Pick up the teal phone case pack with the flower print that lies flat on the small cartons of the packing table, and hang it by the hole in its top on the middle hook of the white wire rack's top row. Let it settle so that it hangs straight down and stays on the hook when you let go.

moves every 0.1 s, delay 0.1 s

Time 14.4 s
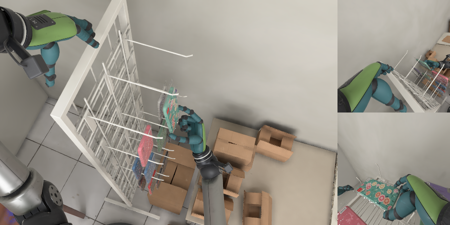C566 R507719340420441512529479593051t515502625i515591626m506545563r490543556l478542551e530739231 L452630337500600500439500421096t515512623i521394624m504394625r487393622l472396602e382646319

Rt500499500i500501500
Rt500499500
Rt500498500i500501500
Rt500498500i500502500
Rt500495500i500506500m500499502r500499501l500499501
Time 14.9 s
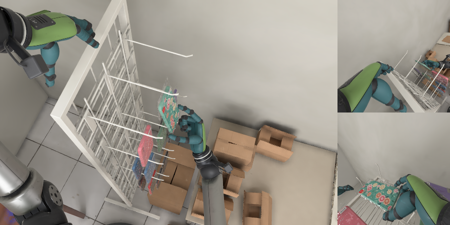C566 R507719341420441512529479593056t514499625i514594626m506545563r490543556l478542551e530739231 L452630337500600500439500421096t515512623i521394624m504394625r487393622l472396602e382646319

Rt501491498i501510498m500499505r500499502l501497503
Rt501492498i501508498m500500506r500498506l501497504
Rm500500506r500499504l501499505
Rm500500505l500500503
Rt500498500i500503499m500499504r500498503l501499503
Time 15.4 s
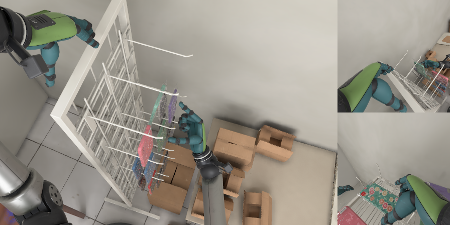C566 R507719341420441512529479593069t515489623i515603625m506544570r490541561l479539556e530739231 L452630337500600500439500421096t515512623i521394624m504394625r487393622l472396602e382646319

Rm500499503r500498503l500500502
Rr500499503l500500502
hold
Rr500501502l500500501
hold
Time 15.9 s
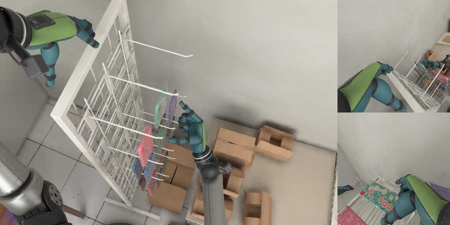C566 R507719341420441512529479593072t515488623i515605624m506543574r490539564l478539559e530739231 L452630337500600500439500421096t515512623i521394624m504394625r487393622l472396602e382646319

hold
hold
hold
R501500500
R508501497
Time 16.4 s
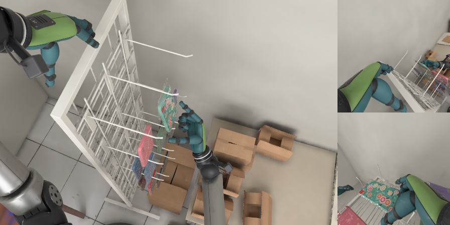C566 R507719341420441512529479593072t515488623i515605624m506543574r490540566l478539559e530739231 L452630337500600500439500421096t515512623i521394624m504394625r487393622l472396602e382646319

R516501495
R523502493
R527503491
R534506489
R538507487
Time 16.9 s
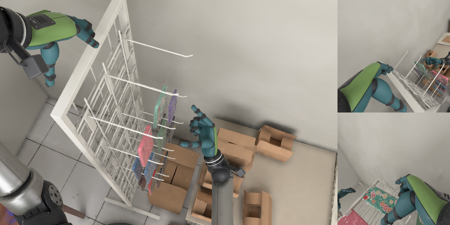C566 R519720337420441512529479593072t515488623i515605624m506543574r490540566l478539559e531738230 L452630337500600500439500421096t515512623i521394624m504394625r487393622l472396602e382646319

R538508487
R537508488
R533509489
R526508491
R515504495
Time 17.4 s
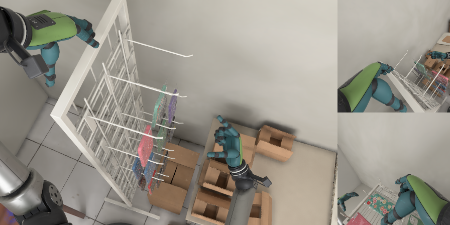C566 R538725330420441512529479593072t515488623i515605624m506543574r490540566l478539559e530739231 L452630337500600500439500421096t515512623i521394624m504394625r487393622l472396602e382646319

hold
hold
R500500500
hold
hold
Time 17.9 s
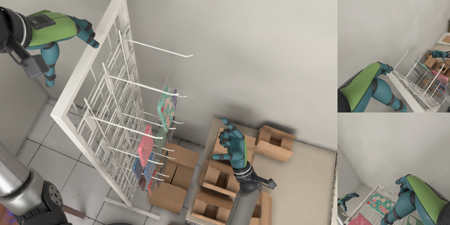C566 R541725329420441512529479593072t515488623i515605624m506543574r490540566l478539559e528740233 L452630337500600500439500421096t515512623i521394624m504394625r487393622l472396602e382646319

hold
hold
hold
hold
hold
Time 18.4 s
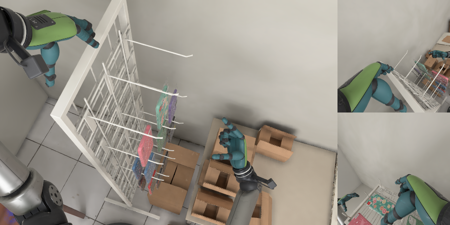C566 R541725329420441512529479593072t515488623i515605624m506543574r490540566l478539559e528740233 L452630337500600500439500421096t515512623i521394624m504394625r487393622l472396602e382646319

hold
hold
hold
hold
hold
